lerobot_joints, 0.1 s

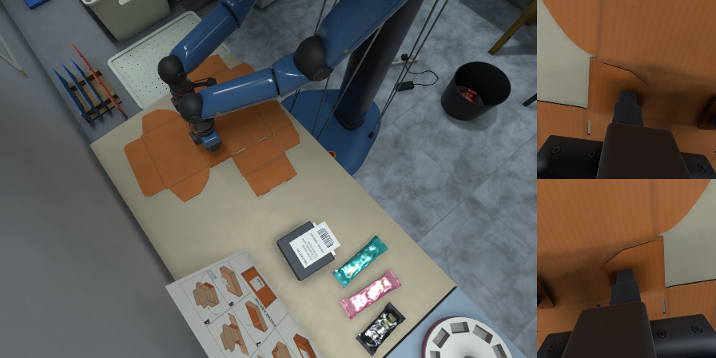R joints -17 31 52 0 -83 16, 586 -66 783, 0 -1 -100, 1 -100 1, 0. L joints -16 30 53 0 -83 16, 585 71 783, 0 0 -100, 1 -100 0, 0. Torso joints 710. Base. Camera 595 532 1617, -12 -31 -94, -87 50 -5
{"right_j1.pos": -16.7, "right_j2.pos": 30.8, "right_j3.pos": 52.2, "right_j4.pos": -0.4, "right_j5.pos": -83.0, "right_j6.pos": 16.3, "right_grip.pos": 0, "left_j1.pos": -16.0, "left_j2.pos": 30.3, "left_j3.pos": 53.0, "left_j4.pos": -0.1, "left_j5.pos": -83.3, "left_j6.pos": 16.5, "left_grip.pos": 0, "t1.pos": 709.9, "forward.pos": 0.0, "left.pos": 0.0, "turn_left.pos": 0.0}

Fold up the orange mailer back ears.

{"right_j1.pos": -16.2, "right_j2.pos": 29.5, "right_j3.pos": 57.8, "right_j4.pos": -0.2, "right_j5.pos": -87.3, "right_j6.pos": 15.7, "right_grip.pos": 0, "left_j1.pos": -15.5, "left_j2.pos": 28.8, "left_j3.pos": 58.9, "left_j4.pos": 0.1, "left_j5.pos": -87.6, "left_j6.pos": 15.9, "left_grip.pos": 0, "t1.pos": 709.7, "forward.pos": 0.2, "left.pos": -0.1, "turn_left.pos": 0.0}
